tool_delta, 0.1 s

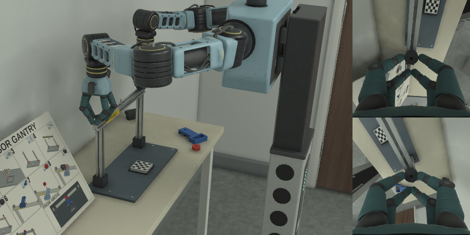R -81 676 1834, 0 100 0, -70 0 71, 20, tips 18 -18 130, 19 18 130, -19 4 131, -19 -5 130. L -203 676 1521, 0 100 0, 96 0 -26, 27, tips 18 21 131, 19 -21 131, -19 -7 131, -19 7 132. Base. Camera 924, 2 40 92, 100 -4 0

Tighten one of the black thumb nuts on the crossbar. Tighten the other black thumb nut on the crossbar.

R500500500500500501486t501529485i496457466m500458460r500542461 L501497501500500515480t500476490i500534483m500530479r500470479 B500500500
